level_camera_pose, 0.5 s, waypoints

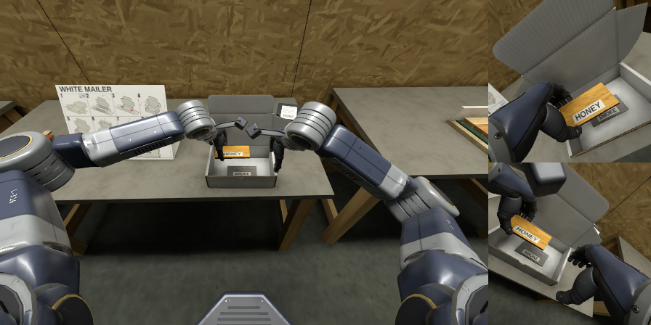R 96 410 387, -5 100 1, 0 -1 100, 68, tips 15 5 125, 21 89 126, 4 88 125, -12 89 122, -28 90 109. L -75 449 461, 10 99 0, 0 0 -100, 52, tips 15 -11 124, 22 -78 125, 3 -78 125, -13 -78 122, -28 -75 109. Base. Head 0 48. Camera 588, 0 74 67, 100 0 0
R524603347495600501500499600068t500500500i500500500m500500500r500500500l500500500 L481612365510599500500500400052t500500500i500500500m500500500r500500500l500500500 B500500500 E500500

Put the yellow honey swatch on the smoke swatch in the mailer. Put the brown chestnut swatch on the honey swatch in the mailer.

R541593329489599500500500600068t500499500i500501500r500501500 L489632367511599500500500400037t501478497i500511498m500507498r500502499
